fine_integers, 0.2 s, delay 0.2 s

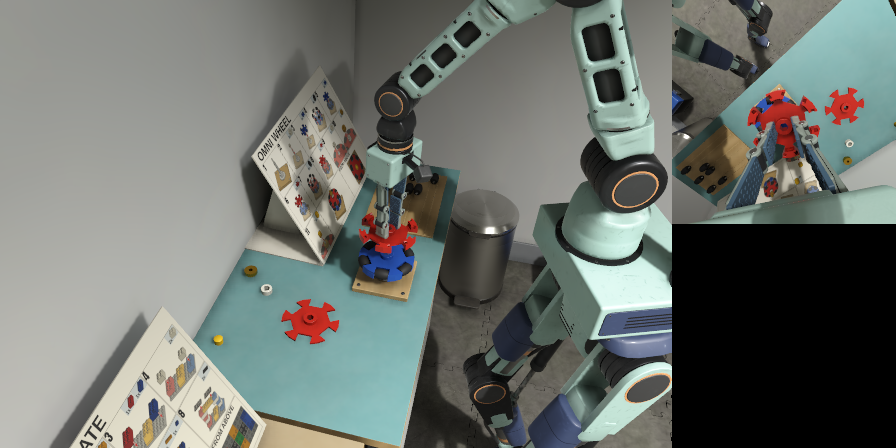R 379 -153 179, 1 1 -100, 74 67 1, 27. Base. Camera 603 796 996, -10 -76 -65, -99 12 0
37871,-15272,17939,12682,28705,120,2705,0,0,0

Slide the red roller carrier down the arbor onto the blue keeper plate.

37144,-17954,17158,13262,28489,41,0,0,-3,0
